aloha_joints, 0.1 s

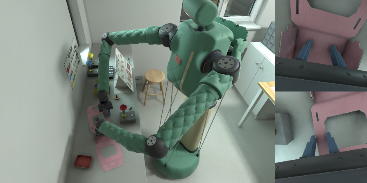R joints 66 57 -103 110 67 -57 -22, 621 -281 60, 2 14 -99, 99 -15 0, 29. L joints 70 13 -109 81 82 -46 -29, 711 -165 16, -5 -34 -94, -99 15 0, 50. Torso joints 912. Base. Camera 884 675 1244, -36 -62 -69, -86 51 -1
[1.214, 0.229, -1.905, 1.416, 1.434, -0.805, -0.510, 0.45, 1.147, 0.999, -1.797, 1.927, 1.166, -0.991, -0.386, 0.26, 0.912, 0.000, 0.000, 0.000]

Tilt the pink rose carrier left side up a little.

[1.211, 0.227, -1.908, 1.413, 1.430, -0.804, -0.509, 0.45, 1.148, 1.000, -1.797, 1.929, 1.161, -0.995, -0.381, 0.00, 0.912, 0.000, 0.000, 0.000]
